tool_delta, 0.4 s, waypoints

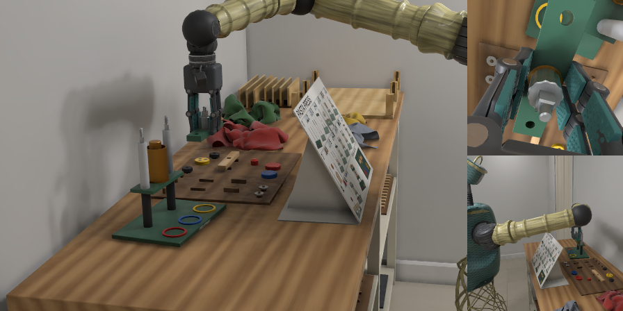R -84 435 1797, 0 100 -1, -95 0 32, 36. Base. Camera 643, -1 27 96, 100 4 0

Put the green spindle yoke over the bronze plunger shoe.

R587533427500500505488 B500500500
